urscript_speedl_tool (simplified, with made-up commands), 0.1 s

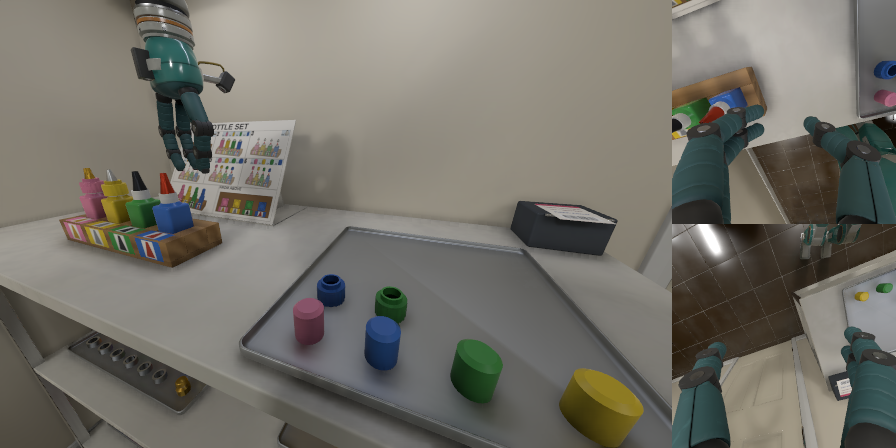R 429 -162 -66, 1 100 0, -78 0 63, 126, tips 0 -75 146, 12 74 147, -12 74 147. L -218 26 356, 0 100 0, 77 0 -64, 44, tips 0 31 146, 12 -30 147, -12 -30 147. Base. Head 39 20. Camera 206, 0 34 94, 100 0 0

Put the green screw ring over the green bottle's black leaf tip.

right: speedl(in_tool([0.000, 0.000, 0.000, 0.00, 0.00, 0.00]), a=5)
right: rq_move(0)
right: set_thumb([0.000, 0.000, 0.000])
right: set_index([0.000, 0.000, 0.000])
right: set_middle([0.000, 0.000, 0.000])
left: speedl(in_tool([0.052, 0.225, 0.023, 0.03, -0.01, -0.22]), a=5)
left: rq_move(167)
left: set_thumb([0.000, 0.000, 0.000])
left: set_index([0.000, 0.000, 0.000])
left: set_middle([0.000, 0.000, 0.000])
set_base([0.000, 0.000, 0.00])
set_head([0.00, 0.00])
